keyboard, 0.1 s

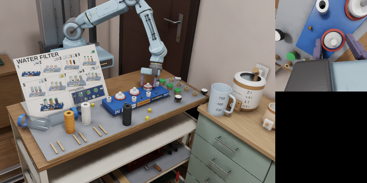R 123 703 1271, -8 90 -42, -99 -2 15, 58. Base. Camera 1584, 3 51 86, 100 -5 0

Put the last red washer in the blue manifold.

> f2 x9
